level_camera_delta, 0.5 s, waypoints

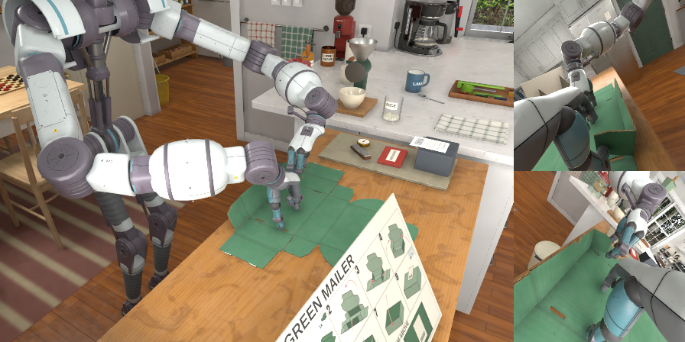R 78 702 910, 16 98 -10, 53 0 85, 52, tips 20 8 153, 20 106 154, 8 54 91. L 110 669 1055, -12 96 -23, 35 26 90, 37, tips 22 -18 141, 23 -97 143, 9 -54 93. Base. Camera 725, -1 52 85, 100 2 0

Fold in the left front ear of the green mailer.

R500516498501499501497t502503501i501500500m500500500 L447511477502522503498t500499500i500500500m500500500
